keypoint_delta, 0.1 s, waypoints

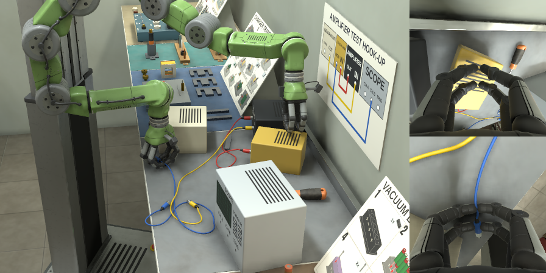R -141 1012 1623, 0 100 0, -79 0 -62, 0, tips 18 -8 130, 18 7 130, -18 11 129, -18 -12 130. L 282 888 1640, 4 96 -29, 12 -29 -95, 2, tips 18 11 144, 18 -7 145, -18 -8 144, -18 10 144. Base. Camera 1014, 0 49 87, 100 0 0

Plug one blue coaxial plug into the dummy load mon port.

R539465481503500496498500505t500518486i500473477m500476482r500526480 L499499500500502504501500495t500474485i500534475m500535476r500465476 B500500500
